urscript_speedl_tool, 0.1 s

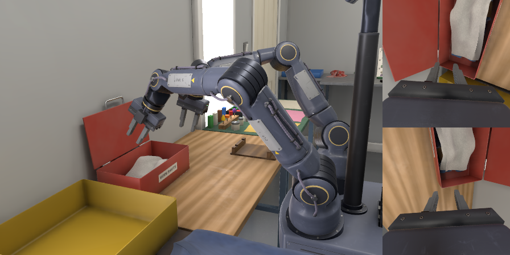R -28 376 1310, -25 96 13, -85 -28 44, 40. L -197 348 1116, -50 83 25, 73 56 -38, 33. Camera 560, -1 28 96, 100 4 0

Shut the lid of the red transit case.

speedl(in_tool([-0.073, -0.060, -0.031, 0.11, 0.01, -0.01]), a=5) # right
rq_move(162) # right
speedl(in_tool([0.055, -0.072, -0.022, 0.51, 0.00, 0.00]), a=5) # left
rq_move(177) # left
